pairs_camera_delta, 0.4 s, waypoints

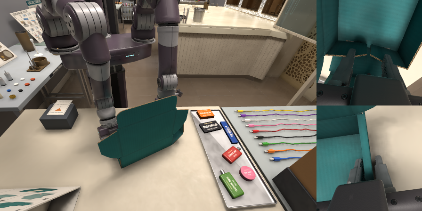R -177 197 621, 16 96 21, -85 25 -47, 23. L 21 81 687, -6 77 64, -51 -57 64, 51. Base. Camera 581, 6 -77 -64

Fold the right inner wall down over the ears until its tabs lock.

R: position x=-1 y=+9 z=+6 rotation rx=-2.3 ry=+0.7 rz=-0.6 | L: position x=+1 y=-3 z=-2 rotation rx=+0.1 ry=+0.1 rz=-0.1 grip=-5 | base forward=+0 left=+0 turn_left=+0.0
